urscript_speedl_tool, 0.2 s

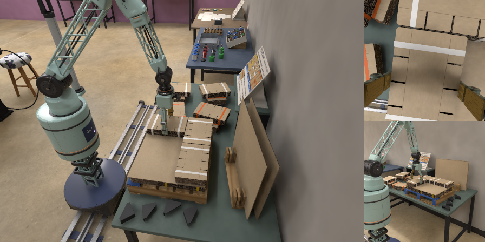R -109 881 1064, 0 100 0, -17 0 -99, 150. Base. Camera 1055, -2 63 78, 100 3 0

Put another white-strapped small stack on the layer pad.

speedl(in_tool([0.001, 0.001, 0.010, 0.00, -0.02, 0.00]), a=5)
rq_move(6)
set_base([0.000, 0.000, 0.00])
